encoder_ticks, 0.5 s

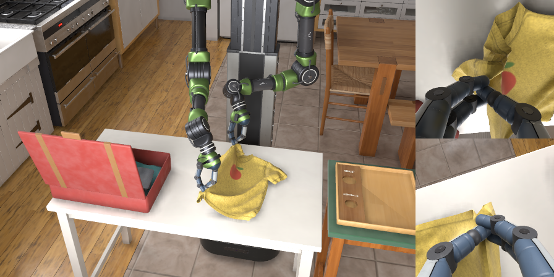R joints -13 21 65 31 -58 99, 658 -69 112, 29 -13 -95, -23 -97 6, 0, tips 0 1 144, 12 -2 145, -12 8 146. L joints -62 -12 103 -44 -102 -48, 324 -8 111, 33 -13 -94, 39 92 1, 0, tips 0 -2 144, 12 -3 145, -12 1 146. Torso joints 767. Base. Camera 1936 265 1232, -80 -20 -56, -23 97 -1
1903,2286,2785,2397,1389,3170,0,0,1,144,12,-2,145,-12,8,146,1343,1908,3218,1552,890,1498,0,0,-2,144,12,-3,145,-12,1,146,767,0,0,2048

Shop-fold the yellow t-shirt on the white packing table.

1909,2279,2880,2351,1370,3308,0,0,26,126,12,-21,133,-12,-14,134,1424,1850,3348,1512,949,1313,0,0,-27,124,12,18,133,-12,23,131,767,0,0,2048
